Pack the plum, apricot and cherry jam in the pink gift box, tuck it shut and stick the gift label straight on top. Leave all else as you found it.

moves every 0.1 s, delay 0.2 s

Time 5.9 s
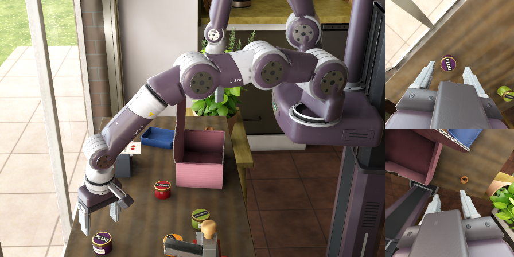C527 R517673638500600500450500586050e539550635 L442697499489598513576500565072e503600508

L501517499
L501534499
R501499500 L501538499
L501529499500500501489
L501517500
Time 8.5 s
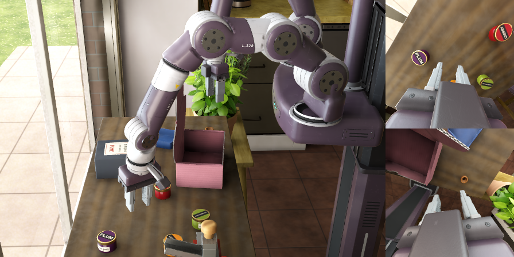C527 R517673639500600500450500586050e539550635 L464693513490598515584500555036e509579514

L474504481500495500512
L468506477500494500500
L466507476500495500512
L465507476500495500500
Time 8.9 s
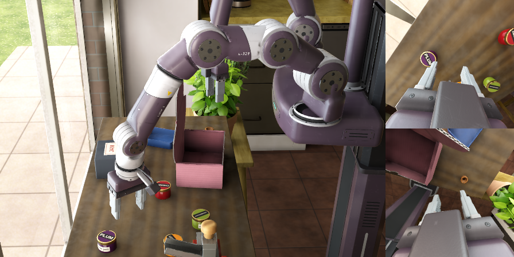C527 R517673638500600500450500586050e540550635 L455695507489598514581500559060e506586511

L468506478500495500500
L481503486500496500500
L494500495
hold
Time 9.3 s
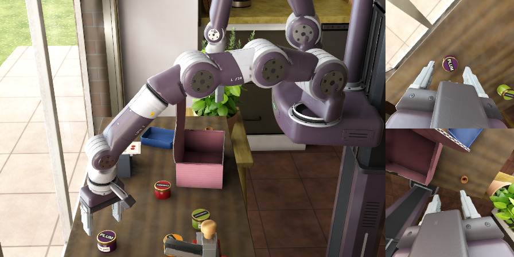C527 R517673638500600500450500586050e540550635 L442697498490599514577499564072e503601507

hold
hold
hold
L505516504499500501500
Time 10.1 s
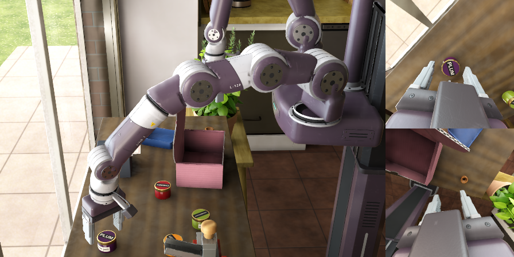C527 R517673638500600500450500586050e540550635 L444708500489599513576500565072e502607508

L501507501500500501500
L501501501
hold
hold
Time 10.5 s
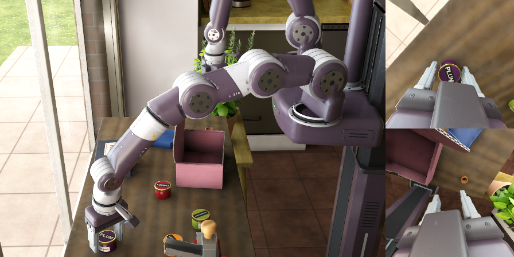C527 R517673638500600500450500586050e540550635 L445713500488598513576500565061e502611508

L501499500500500500475
hold
hold
hold
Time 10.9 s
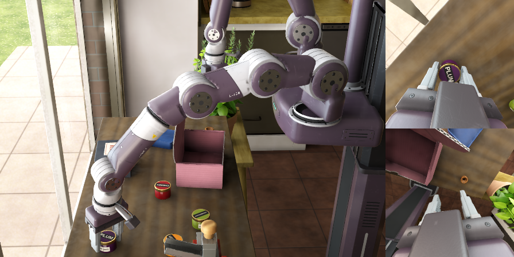C527 R517673638500600500450500586050e540550635 L445713500489598513576500565047e502611508

L501498501
L501491501
L502481501
L507471504500501500500
L515465509500503500500
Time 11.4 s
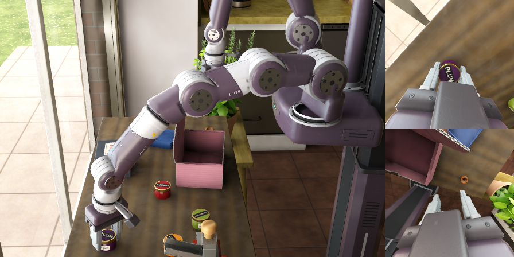C527 R517673638500600500450500586050e540550635 L445709500488598513576501565047e502608508

L528468517500505500500
L539475524500506499500
L545479527500507499500
L546480528500507499500
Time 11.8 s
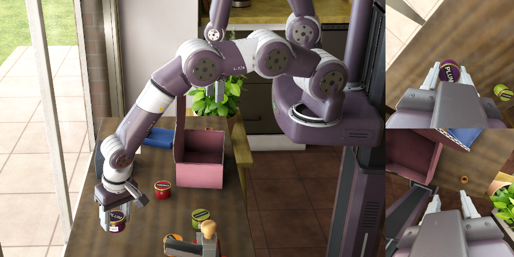C527 R517673638500600500450500586050e540550635 L455697506488598513580501560047e506588511

L547480528501507499500
L547480529501507499500
L547481529500507499500
L546482529500508499500
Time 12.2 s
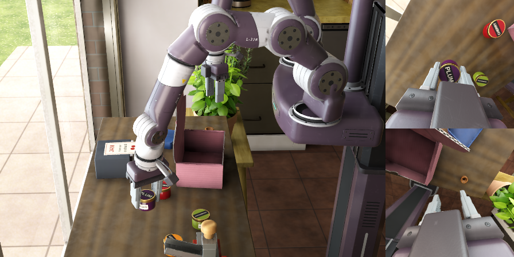C527 R517673638500600500450500586050e540550635 L474689518490598514585501552047e514572517

L543484531501508499500
L539486533501507499500
L534489536501507499500
L529492539500507499500
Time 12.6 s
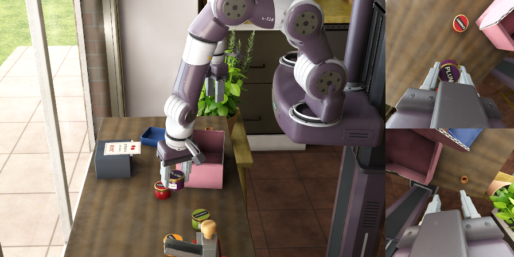C527 R517673638500600500450500586050e539550635 L492682531492598515590501543047e524561525

L523495542500507499500
L518497545501507500500
L514500548501507500500
L510502550501507500500
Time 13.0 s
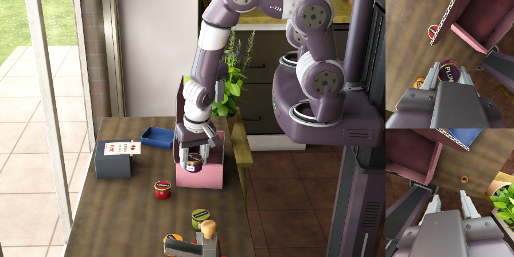C527 R517673639500600500450500586050e539550635 L502680549494599515594501534047e529558537

L508504551501507500500
Re501500500 L507504552501507500500e497505535
L506504552501507500500
L506503552501507500500
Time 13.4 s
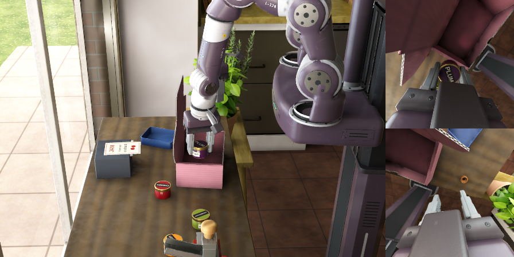C527 R517673639500600500450500586050e540550634 L506682570495599516597501524047e529560552

L506504552501506500500
L506504552501506500500
L506504552501507500500
L506503548501507500500
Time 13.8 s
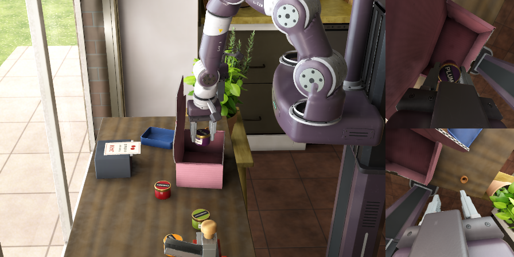C527 R517673639500600500450500586050e540550634 L508684592497599516599501515047e529562568

L504501531
hold
hold
L500499499501500500500
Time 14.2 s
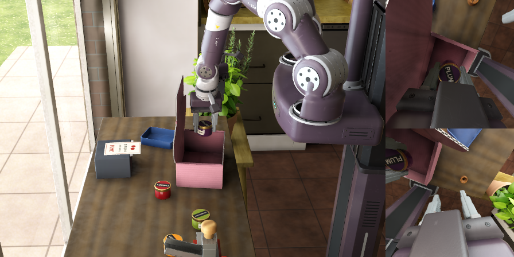C527 R517673639500600500450500586050e540550634 L509686605498599516600501509047e531565576

L501499500
L501499500
L501502500
L500520501
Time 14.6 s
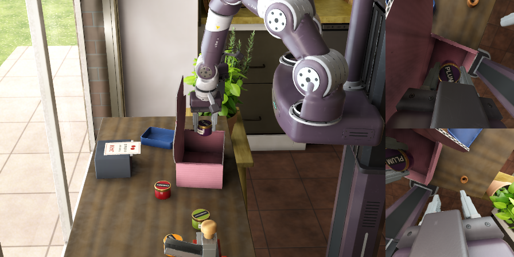C527 R517673639500600500450500586050e540550634 L509685605498598517600501509047e531565576

L498538502
L498546502
L500545500
L501535499501500500500
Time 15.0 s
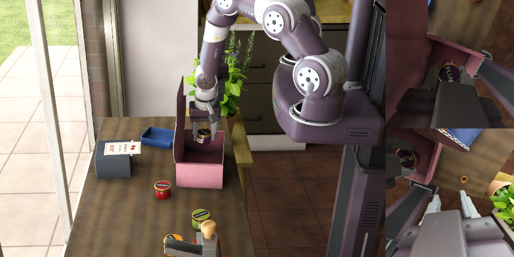C527 R517673639500600500450500586050e540550634 L509699606498599517600500509047e527577579

L501523499
L501513499
L501507499
hold
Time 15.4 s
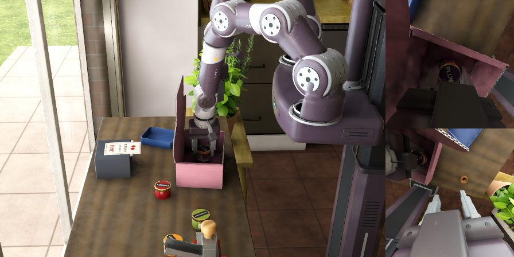C527 R517673639500600500450500586050e540550634 L509711606499598517600500509047e527589580

L501500499500500500511
hold
hold
hold
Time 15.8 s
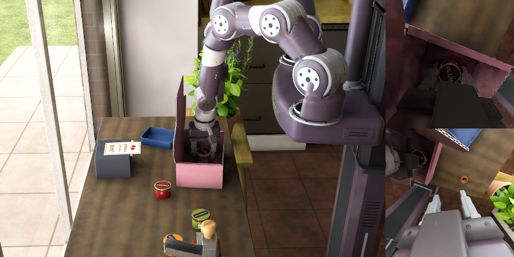C527 R517673639500600500450500586050e540550634 L509712606499598517600500509058e527590580

L501496499
L501477499
L502456497
L503451491500502500500
L502456483500503499500
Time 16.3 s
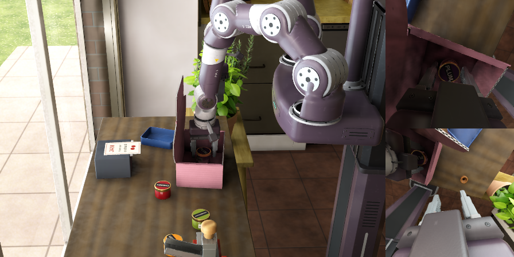C527 R517673639500600500450500586050e540550634 L509705606498598518600500509058e528581579

L500468471501505499500e500469474
L498478460502508499504e496479468
L497486451503510499500
L496489446503510499500
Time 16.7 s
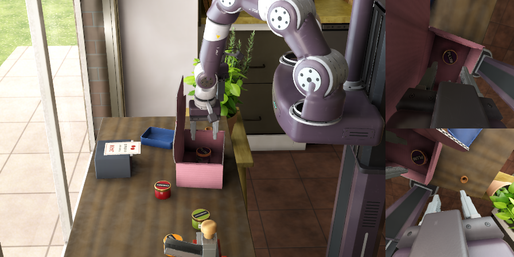C527 R517673639500600500450500586050e540550634 L509689598500598519600500503058e528567568

L497491444503510499500
L497492444503511498505
L497493444502511498500
L497493445502511499505
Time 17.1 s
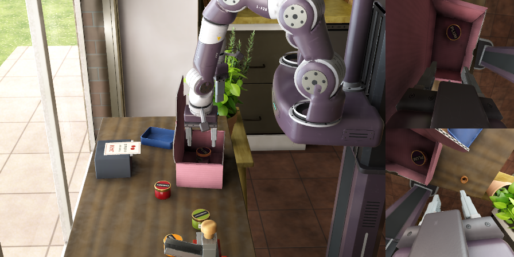C527 R517673639500600500450500586050e540550634 L507684575504597524599499488068e527563549

L496493447502511499500
L494494449503511499500
L491497457503510499500
L488500466502510499500
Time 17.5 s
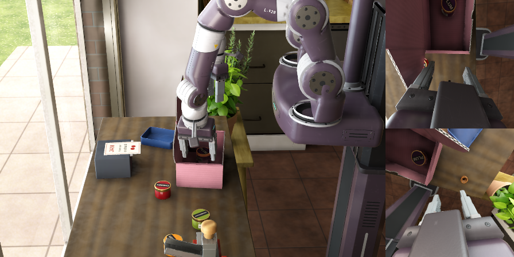C527 R517673639500600500450500586050e540550634 L504681553510596528596498472072e525562533

L484504476502511499500
L480508486502510499500
L476512497502510499500
L473516506502510499500
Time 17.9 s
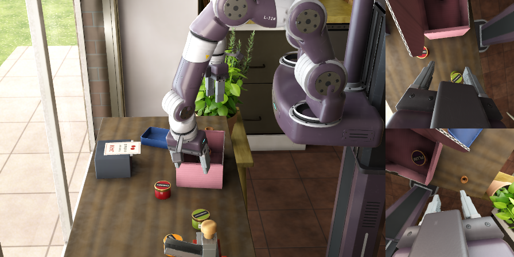C527 R517673638500600500450500586050e540550634 L498682539516594530591498458072e520567525

L470519514503509500500
L467521520503509500500
L466522524503509500500
L468521523503508500500
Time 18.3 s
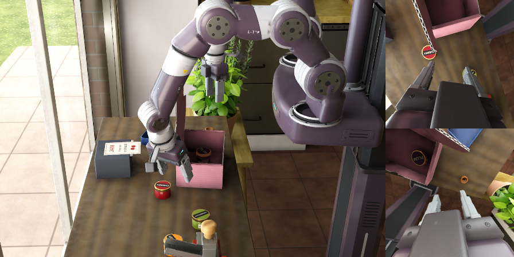C527 R517673638500600500450500586050e540550634 L486689543522592531584498445072e510581528

L480513515502505501500
hold
L501500501
hold
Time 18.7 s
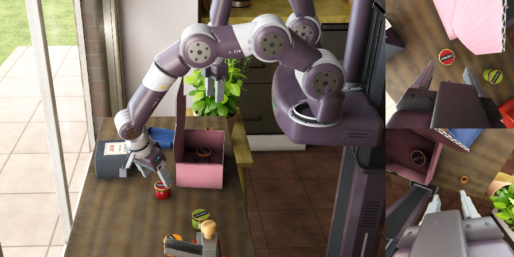C527 R517673639500600500450500586050e540550634 L474697550526591531577499437072e505591532

hold
L500499500
L499499500
hold
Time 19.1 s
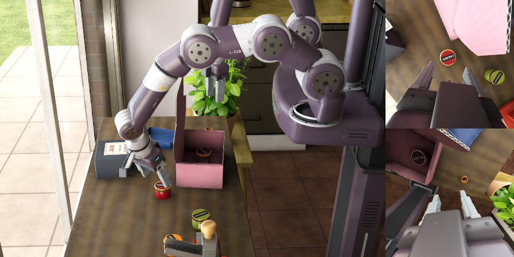C527 R517673639500600500450500586050e540550634 L475697550525591532578500437072e505591532

hold
hold
L505515507
L508530514
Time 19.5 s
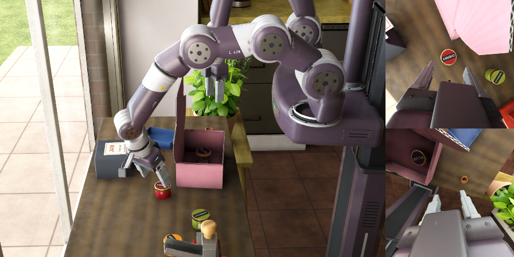C527 R517673639500600500450500586050e540550634 L474697550525591532578500437072e505591532

L508530514
L506521511
L505515508
L505512506500500500489
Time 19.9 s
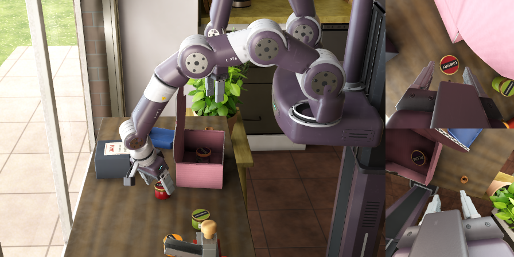C527 R517673639500600500450500586050e540550634 L477708556526591532578500437072e503600535

L504508504
L501505502
hold
hold
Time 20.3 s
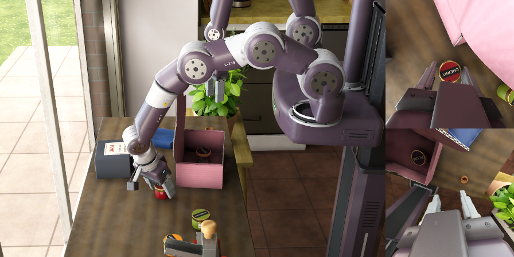C527 R517673639500600500450500586050e540550634 L478712558526591531578500437061e503603536

hold
L502499499500500500475
hold
hold
hold
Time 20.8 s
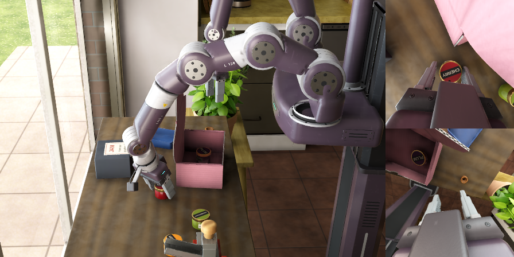C527 R517673639500600500450500586050e540550634 L478712557526591531578500437048e503603536

L499495498
L498487495
L496476488
L496466481500499501500
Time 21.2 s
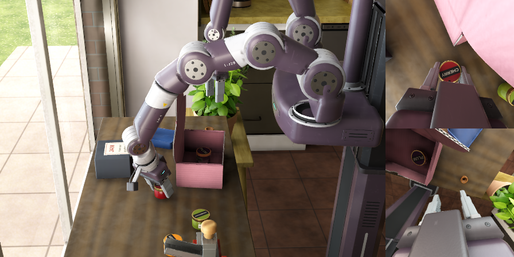C527 R517673639500600500450500586050e540550634 L478710556526591532578500437047e503602536

L502463474500497500500
L511465469500495499500
L523470472500492499500
L537476482500489499500
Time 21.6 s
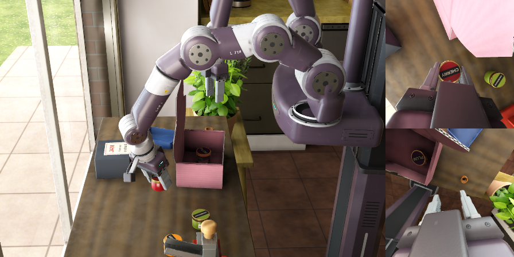C527 R517673639500600500450500586050e540550634 L478696546524591533581500441047e506588528

L546481492500487499500
Re500500500 L548484500500487499500e522468495
L543487510500487499500
L535490520500488499500
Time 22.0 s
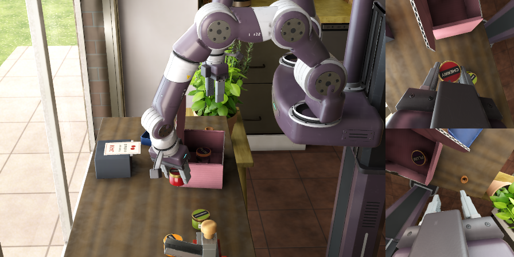C527 R517673638500600500450500586050e540550634 L495688541517591537590501456047e516573524

L525494531500489499500
L516497542500491500500
L509499549500492500500
L506499552501492500500
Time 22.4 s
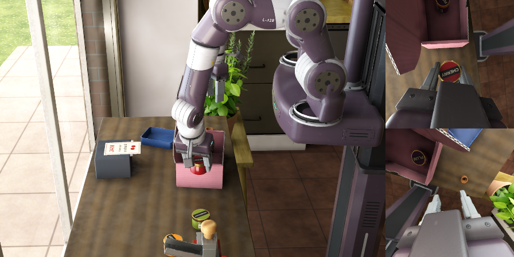C527 R517673638500600500450500586050e540550634 L506685554511592538596500471047e523567531

L505499554501492500500
L504499554501492500500
L504499554501492500500
L504500554501492500500
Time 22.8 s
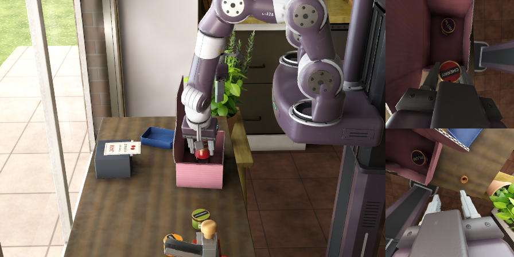C527 R517673639500600500450500586050e540550634 L508685576507592539599500483047e527567547

L503500542501494500500
L502499521
hold
hold
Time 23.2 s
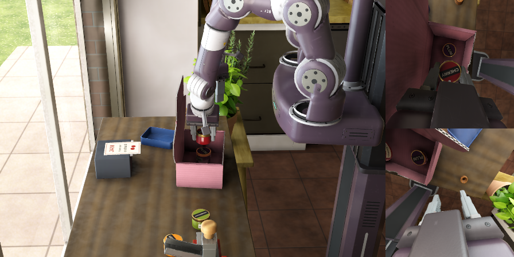C527 R517673639500600500450500586050e540550634 L509685593504592540600500491047e530569557

L501499499
hold
hold
L502499500
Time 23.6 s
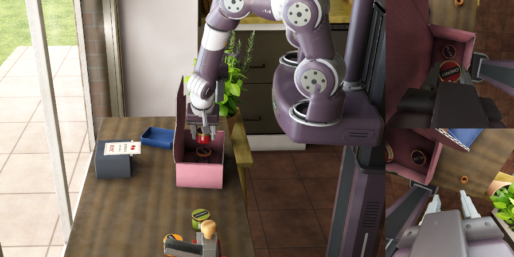C527 R517673639500600500450500586050e540550634 L509685593504591540600500491047e530569557

hold
hold
hold
L499520495e490517502
Re497500501 L497540491
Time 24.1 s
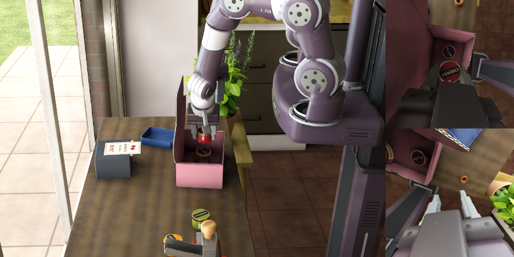C527 R517673639500600500450500586050e540550634 L509685593504591540600500491047e530569557

L497548492
L499545495500499501500
L502535500
L502523504
